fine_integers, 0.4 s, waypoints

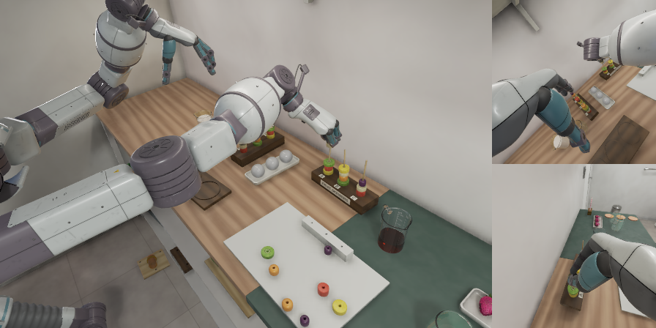R 1056 50 177, 44 17 -88, 25 -97 -7, 0, tips 22 45 153, 25 69 154, 9 54 90. L 689 274 398, 0 0 -100, -100 0 0, 119, tips 22 14 152, 30 -130 154, 6 -130 154. Base. Camera 584 -700 756, 19 78 -60, 94 -32 -11
105583,5024,17701,-29086,-3406,-7204,0,2181,4522,15251,2472,6912,15418,890,5403,8963,68853,27366,39832,-22216,22210,-3,11900,2150,1366,15190,2992,-12960,15360,582,-13011,15448,0,0,0

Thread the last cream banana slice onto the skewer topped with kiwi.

105568,5015,16643,-29160,-3435,-7161,36,2208,5036,15114,2524,6504,15262,892,5412,8326,68896,27371,39813,-22218,22212,2,11900,2150,1366,15190,2991,-12960,15360,582,-13011,15448,-4,13,0
